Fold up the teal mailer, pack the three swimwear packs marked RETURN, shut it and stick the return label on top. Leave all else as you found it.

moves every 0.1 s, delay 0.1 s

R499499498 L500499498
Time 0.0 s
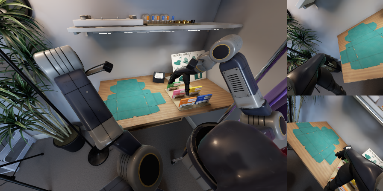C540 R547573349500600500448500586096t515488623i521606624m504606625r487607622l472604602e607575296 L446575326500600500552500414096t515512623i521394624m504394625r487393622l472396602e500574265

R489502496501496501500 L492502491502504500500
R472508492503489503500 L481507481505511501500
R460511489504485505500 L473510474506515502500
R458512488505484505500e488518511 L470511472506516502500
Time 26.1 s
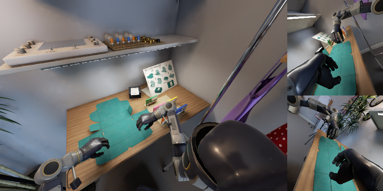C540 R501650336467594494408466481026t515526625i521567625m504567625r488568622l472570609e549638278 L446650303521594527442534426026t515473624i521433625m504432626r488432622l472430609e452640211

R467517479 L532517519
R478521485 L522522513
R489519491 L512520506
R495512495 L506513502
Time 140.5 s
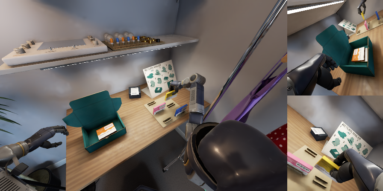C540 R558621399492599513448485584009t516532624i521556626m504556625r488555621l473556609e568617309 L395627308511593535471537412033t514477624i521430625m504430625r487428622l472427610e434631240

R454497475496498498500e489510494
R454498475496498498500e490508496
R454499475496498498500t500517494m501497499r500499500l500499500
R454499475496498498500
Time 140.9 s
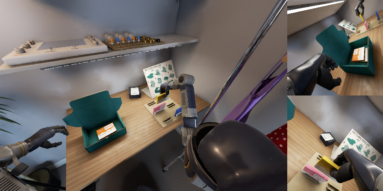C540 R538620388495600508445491583009t516532624i521556626m504556625r488555621l473556609e564621307 L395627308511593535471537412033t514477624i521430625m504430625r487428622l472427610e435631240

R454498475496498498500
R454498474496498498500
R454498474497498498500
R454498475497498498500
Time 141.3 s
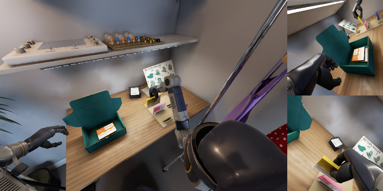C540 R520620378498600502443497582009t516532624i521556626m505556625r487556621l473556610e557624307 L395627308511593535471537412033t514477624i521430625m504430625r487428622l472427610e435631240

R454499475496498498500
R455499475496498498500
R455499476496498498500e484494509
R454499475496498497500
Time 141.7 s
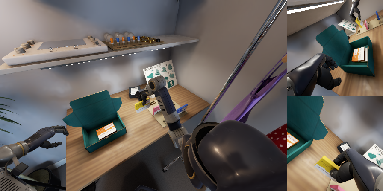C540 R498619366502600496440504580009t516532624i521556626m505556625r487556621l473556610e549624309 L395627308511593535471537412033t514477624i521430625m504430625r487428622l472427610e435631240

R454500475496499497500
R454501475495499497500
R455502476494499497500
R455503475494500497500
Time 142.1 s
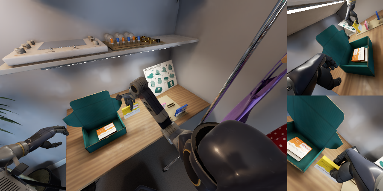C540 R480620357506599491439511579009t516532624i521556626m505556625r487556621l473556610e540621313 L395627308511593535471537412033t514477624i521430625m504430625r487428622l472427610e435631240

R455503475494500496500
R455503475494500496500
R455503475494500496500t499517495r500498499l501498499
R455503475494500497500e467483503
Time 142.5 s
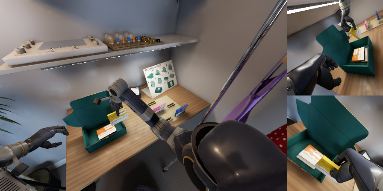C540 R458622345513597480440524577009t516532624i521556626m505556625r487556621l473556610e526616316 L395627308511593535471537412033t514477624i521430625m504430625r487428622l472427610e435631240

R457508477493500496500
R460516481491500495500t499517494m500498499r500499500l499500500
R469527488489500494500
R483538498488500493500
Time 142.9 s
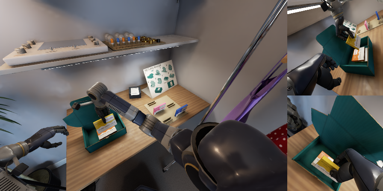C540 R440627335521593468443538573009t516532624i521556626m505556625r487555621l473555609e512609316 L395628308511593535471537412033t514477624i521430625m504430625r487428622l472427610e435631240

R495540503490500494500
R500530502r501498499l501499500
R502517500
R502507499
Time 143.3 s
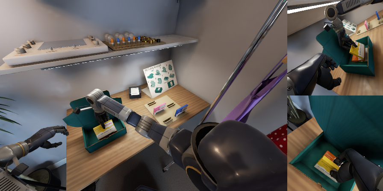C540 R437642335527586458446550568009t516532624i521556626m505556625r488555621l473555609e507608313 L395628308511593535471537412033t514477624i521430625m504430625r487428622l472427610e435631240

hold
R501499500
hold
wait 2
R503498500
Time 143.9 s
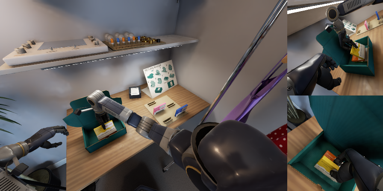C540 R437643335527587458446549568009t516532624i521556626m505556625r488555621l473555609e508609313 L395628308511593535471537412033t514477624i521430625m504430625r487428622l472427610e435631240

Rr500499500
hold
hold
R501499501502500501500t499509498i500495498m500499500r500499500
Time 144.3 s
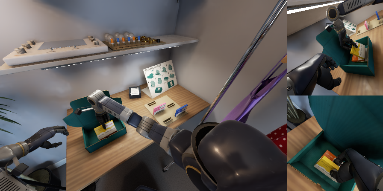C540 R437643336527587458446549568009t516532624i521556626m505556625r488555622l473555609e508609313 L395628308511593535471537412033t514477624i521430625m504430625r487428622l472427610e435631240

R500499502505500503500t500499500i500499500m500499500r500500499l500499500
R500500502507500505500t500498500i500501500m500502500r500501500l500502500
R500503501509500506500t500498500i500503500m500503500r500503500
R500505502510500506500t500498500i500504500m500505500r500505500l500502500
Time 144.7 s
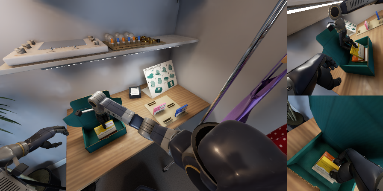C540 R437643337522591465443541572013t516529625i521557626m504557625r488556621l473556609e510612312 L395628308511593535471537412033t514477624i521430625m504430625r487428622l472427610e435631240

R500507502510501506500t500494500i500511500m500509500r500511500l500512500
R499508502510500506500t500484499i500514500m500512500r500516500l500519500
R499510503509500506500t500483499i500516499m500516500l501526498
R499511504509500506500t499492499r500511500l500514499
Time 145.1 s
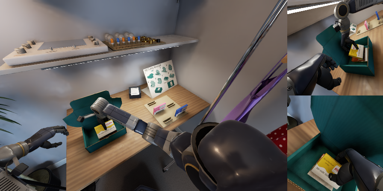C540 R436647339513597480441524577036t516518624i521570626m504568625r488570621l473572610e515617309 L395628308511593535471537412033t514477624i521430625m504430625r487428622l472427610e435631240

R499511504508500506500t499500500i500506500l500504499
R499509503508500505500i500502500
R500506502508500505500e511508496
R502495500508496506500t501504500i500499500m499502500
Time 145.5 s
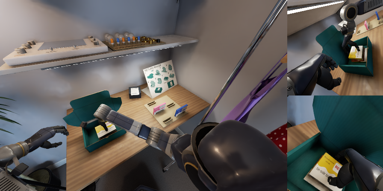C540 R435651341506599490439512579050t514512624i521579625m504577625r488578622l473581609e520622306 L395627308511593535471537412033t514477624i521430625m504430625r487428622l472427610e435631240

R505486499509491506500t501504500m499500500r500497500l500497501
R507485498508487507500t500508500i500497500m500498500r500494500l500494501
R508488496505485507500t500511499i500494499m500497499r500501500l499500500
R508493496503484507500t500500501i500501500m500501500r500503500l500503500
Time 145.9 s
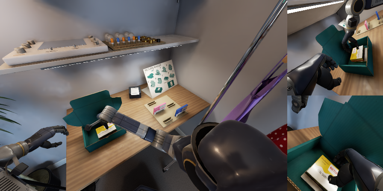C540 R436645341496600503428495569044t515517624i521577625m504577625r488574622l473577609e527626304 L395627308512593535471537412033t514477624i521430625m504430625r487428622l472427610e435631240

R507496497503483507500t500496500i500502500
R506498499504483507500
R505499500504484508500t500498500
R505500499503485508500
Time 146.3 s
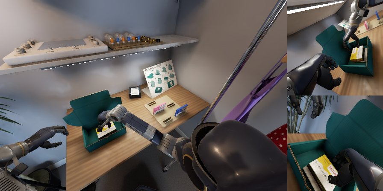C540 R438644340485599506414484548047t515516624i521577625m504578625r488578621l473581609e534629301 L395627308511593535471537412033t514477624i521430625m504430625r487428622l472427610e435631240

R506500499503484508500 L499500500501501500500
R506500500503484508500 L493504502503506498500
R506501500503484508500 L486507504506512496500
R505501500504484508500 L482509506508515496500
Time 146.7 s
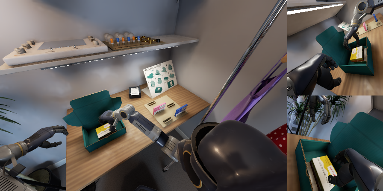C540 R440644340471596505408471526047t515516624i521578625m504578625r488578621l473581609e540632297 L393629309516592537466540415033t514477624i521430625m504430625r487428622l472427610e433630241

R504501500504486507500 L481510509508515496500
R503506500502491504500 L479510515508514496500
R502512500 L477511522508512496500
R501512499e503501499 L478510530506507497500
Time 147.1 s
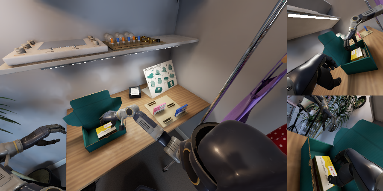C540 R441645341463593504408463509047t515516624i521578625m504578625r488578621l473581609e544632296 L386632314529586542453551428033t514477624i521430625m504430625r487428622l472427610e422623246

R501509499 L480509534503502498500
R501510499 L486507527501500500500
R500509499t500496500
Rt500494501
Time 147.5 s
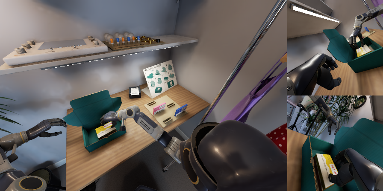C540 R441648341463593504408463509042t515521624i521578625m504578625r488578621l473581609e544632296 L377636328535582545450557435033t514477624i521430625m504430625r487428622l472427610e408609252

Rt499492501
Rt499491501 L501500501
Rt499490501 L510499505
Rt499490502 L526498512
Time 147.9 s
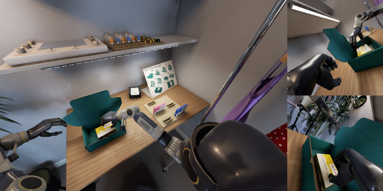C540 R441648341463593504408463509042t515520623i521578625m504578625r488578621l473581609e544632297 L377636328534582545450557435033t514477624i521430625m504430625r487428622l472427610e408609252

Rt499489502 L534499506501497499500
Rt499489502 L532500490502493498500i500499500
Rt499488501 L529501480502490498500
Rt498487501 L528501484502486499500e547532479
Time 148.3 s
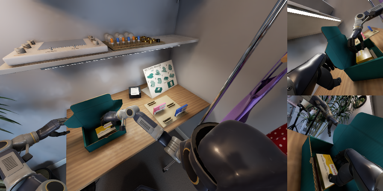C540 R441647341463593504408463509043t516520624i521578625m504578625r488578621l473581609e544632297 L390636327532581549456559432033t514477624i521430625m504430625r487428622l472427610e421620251

Rt498486501 L527501492502483499500
L526500498502482499500
Rt498486500 L524500502502482500500i501497501
Rt499485500 L523500507502483500500i502496501
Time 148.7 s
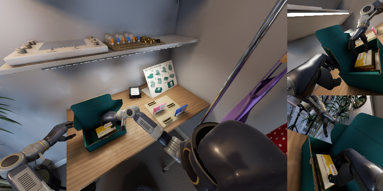C540 R441647341463593504408463509044t515519625i521578625m504578625r488578621l473581609e544632297 L400637325519579558476561424032t514477624i520431625m504430625r487428622l472427610e441633240

Rt499484500 L522500510502483500500
Rt499484500 L521501513502482500500i502496500
Rt499483500 L518501516502482500500
L514501517501482500500i501496500
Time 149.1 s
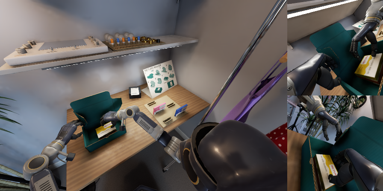C540 R441647342463593504408463509044t515519624i521578625m504578625r488578621l473581609e544632297 L408637329502578563497563422033t514477624i522430625m504430625r487428622l473427610e452638226

Rt499482500 L511501517501481500500m500499501
L508501517502481501500i500498501m500498501
Rt499482500 L505500518502482501500
Rt499481500 L501500521501482501500i499499501
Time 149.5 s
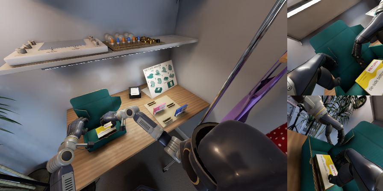C540 R441647342463593504408463509045t515518624i521578625m504578625r488578621l473581609e544632297 L411637335484577562518564426034t514477624i522427626m504430625r487428622l473427610e455639219

L499499520501484501500i499499500m500497501
L499499513501490501500i499499500
Rt499480500
hold
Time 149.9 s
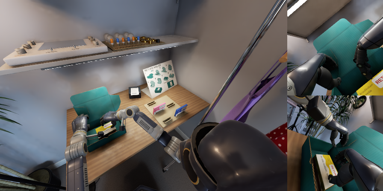C540 R440647342463593504408463509045t515518624i521578625m504578625r488578621l473581609e543632297 L410636341472575560531566431032t514477624i521430625m504430625r487428622l473427610e460638224

hold
hold
Rt499480499 Li500496500m500497500
Rt499488500i500498500m500498500r500498500l500498500 L500501501t501502500i500494500m500495500r500498500l500498500
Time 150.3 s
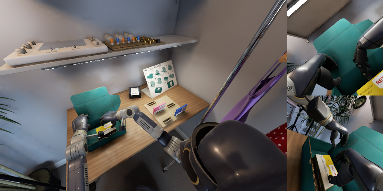C540 R440647342463593504408463509047t515516624i521578625m504578625r488578621l473581609e544632297 L410636341472575560531566431032t514477624i521430625m504430625r487428622l473427610e460638224

Rt500498500i500495500m500495500r500495500l500496500 L508501494499500499500t501510500i500484500m500487500r500490500l500490500
Rt500506500 L519499485498500499500t500519500i500473499m500478500r500487500l500483499
Rt500502500i500496500m500495500r500495500l500496500 L525498480t500524500i500467497m501469498r500481500l500479496
Rt499501501i500497500l500496500 L526499480498498500500t500523499i500466493m500474498r500478500l500482494
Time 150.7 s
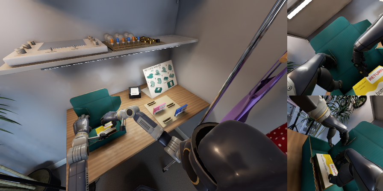C540 R441648342463593504407463509040t516519624i521573625m504574625r488574622l473577609e544632297 L414636337473576559531565431055t515486625i521416625m504417625r487420622l472416610e460639219

R497500498t499500501 L527500483500496500500t500516499i500476493m500487500r500482499l500488495
R497490498500499501500t500498501i500499500 L528499486503494501500i500489496m500498501
R507476502500496504500t500505500i500496500m500498500 L525500490505493503500i500508504r500496499
R523464506501492507500t501512498i500493499m500496499 L521501494506493504500i500513506m500502501
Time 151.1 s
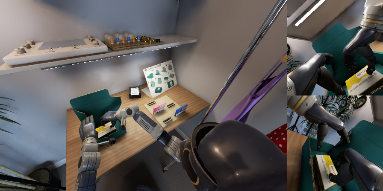C540 R441645341463593503408463508034t515521624i521571625m504571625r488571622l473574609e544632297 L427635329468574559535567435096t515510624i521382618m504394625r487397621l472399604e455640208

R535468514501490507500t500501500i500501500m500501500 L513502500506494504500i500512505r500498500
R541479523500490506500m500502500 L503504506505496503500
R543489530499491505500t499494501 L496506511504499503500
R544495532499492505500 L491506513504500503500
